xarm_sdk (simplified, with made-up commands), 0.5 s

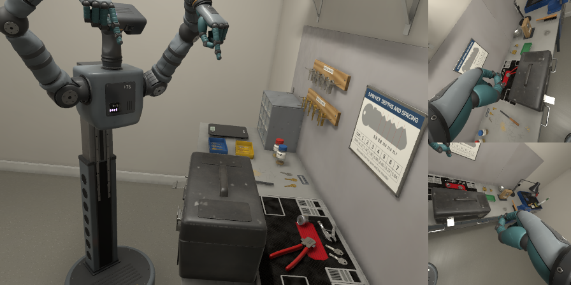R 341 -178 533, 1 2 -100, 100 1 1, 0, tips 33 79 95, 29 107 124, 5 40 65, -10 37 58, -22 37 55. L 460 96 509, 0 0 -100, -100 0 0, 0, tips 33 -78 95, 28 -106 124, 5 -41 64, -10 -38 59, -22 -37 55. Camera 1161 -599 633, -62 68 -39, 70 70 10
right.set_servo_cartesian([340.8, -178.0, 533.2, 179.2, -1.1, 90.4])
right.set_gripper_position(0)
right.move_thumb(32.7, 79.0, 95.4)
right.move_index(28.6, 106.5, 123.9)
right.move_middle(5.2, 40.0, 64.6)
right.move_ring(-9.8, 37.4, 58.4)
right.move_little(-22.0, 36.8, 55.3)
left.set_servo_cartesian([460.3, 95.6, 509.1, -179.7, 0.0, -89.9])
left.set_gripper_position(0)
left.move_thumb(33.0, -77.9, 94.7)
left.move_index(28.1, -106.3, 124.0)
left.move_middle(5.3, -40.6, 63.7)
left.move_ring(-9.7, -38.1, 58.7)
left.move_little(-22.0, -37.4, 54.6)

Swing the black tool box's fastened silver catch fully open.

right.set_servo_cartesian([349.6, -196.4, 463.8, 170.3, -14.9, 96.8])
right.move_thumb(32.7, 78.2, 94.4)
right.move_index(29.0, 109.7, 121.5)
right.move_middle(5.2, 40.0, 64.3)
right.move_ring(-9.9, 37.3, 58.2)
right.move_little(-21.6, 36.7, 54.9)
left.set_servo_cartesian([473.1, 49.6, 471.0, -172.6, -0.2, -88.4])
left.move_thumb(33.0, -78.5, 94.8)
left.move_index(28.5, -110.2, 121.0)
left.move_middle(5.2, -40.6, 63.6)
left.move_ring(-9.6, -37.4, 59.3)
left.move_little(-21.6, -36.7, 54.9)
